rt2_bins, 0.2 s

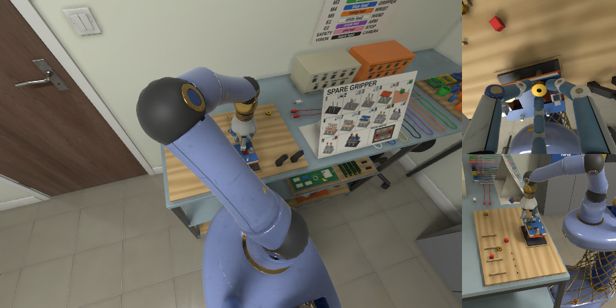R 431 -31 114, 0 0 -100, -71 -70 0, 27, tips 0 -21 146, 18 11 147, -18 10 146. Base. Head -15 57. Camera 7 133 728, 52 -14 -84, -27 -96 0

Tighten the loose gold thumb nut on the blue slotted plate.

0 128 128 130 128 128 202 204 128 128 128 128 128 128 128 128 128 128 128 128 128 128
